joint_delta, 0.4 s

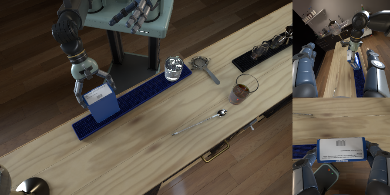R joints -21 113 253 13 -85 66, 716 140 182, 35 37 -86, 73 -68 0, 106, tips 0 -62 146, 12 62 147, -12 62 147. L joints 27 133 72 57 -79 18, 570 215 403, 83 -50 -27, -56 -64 -53, 126, tips 0 75 146, 12 -74 147, -12 -74 147. Torso joints 671. Camera 1044 407 871, -46 -12 -88, -23 97 -1

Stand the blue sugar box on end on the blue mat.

R501496495502510503485t500525501i500477502m500478501 Li500501500m500500500
